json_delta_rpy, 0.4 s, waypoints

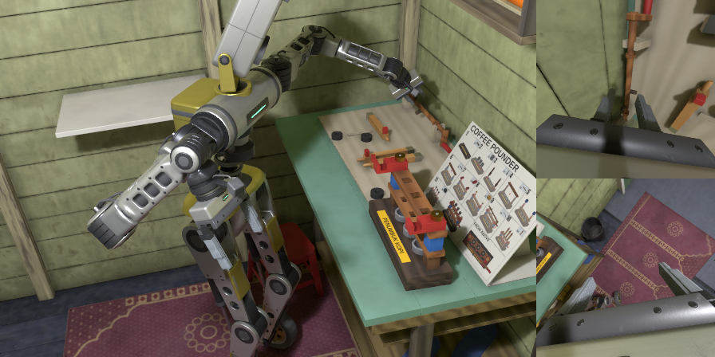R 336 -471 422, 42 0 -91, 0 -100 0, 110. L 352 718 181, 29 59 -76, -73 -38 -57, 36. Base. Camera 837 -1175 1162, -43 71 -57, 88 47 -7

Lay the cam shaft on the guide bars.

{"right": {"position": {"x": 0.0, "y": 0.0, "z": -0.1}, "rotation": {"roll": -0.1, "pitch": 0.1, "yaw": -0.1}}, "left": {"position": {"x": -24.0, "y": 55.1, "z": -24.6}, "rotation": {"roll": 0.1, "pitch": -4.7, "yaw": 10.4}}, "base": {"forward": 0.0, "left": -0.1, "turn_left": 0.0}}
